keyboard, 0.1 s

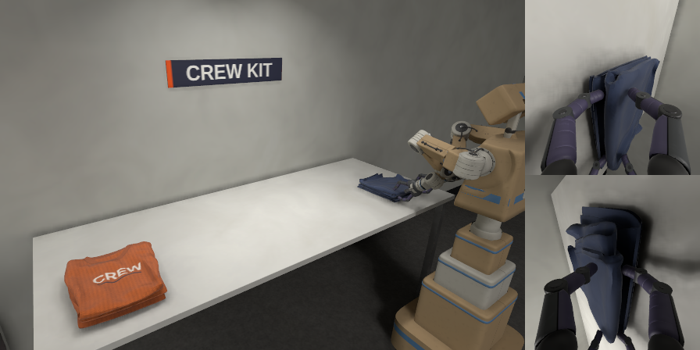R 918 779 1761, -46 63 63, 31 78 -54, 35, tips 0 -31 146, 0 21 144. L 760 779 1656, -40 62 67, -38 -78 50, 35, tips 0 32 146, 0 -20 144. Base. Camera 1633, 0 37 93, 100 -1 0

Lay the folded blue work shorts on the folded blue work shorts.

R> r2 z21 index 0 3 1 L> r1 s1 z21 index 0 -2 0
